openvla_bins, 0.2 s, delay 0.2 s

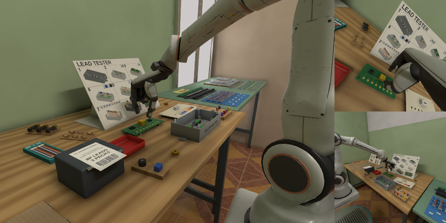R -100 -1 801, -8 94 34, -82 -25 51, 23, tips 21 35 177, 21 98 178, 9 62 106, -14 57 94, -30 55 85. Base. Camera 317, 2 -95 -31

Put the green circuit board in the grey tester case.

127 137 130 128 128 128 43 128 128 128 128 128 128 128 128 128 128 128 128 128 128 128 128 128 128
